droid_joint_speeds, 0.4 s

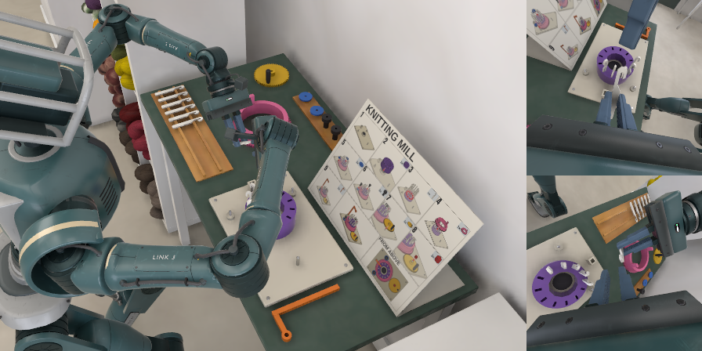R joints 103 32 -94 92 -56 59 -117, 481 9 215, -1 64 -76, 16 76 63, 17. L joints 98 52 -96 107 -62 52 -31, 465 91 168, 10 -66 -74, -98 -20 4, 11. Torso joints 321. Base. Camera 184 -861 1143, 23 63 -74, 94 -34 0

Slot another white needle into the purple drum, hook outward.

[-0.14, 0.05, 0.17, -0.02, 0.08, 0.04, -0.55, 0.84, -0.02, -0.12, 0.03, -0.13, 0.17, -0.01, -0.34, 1.00, 0.000, 0.000, 0.000, 0.000]
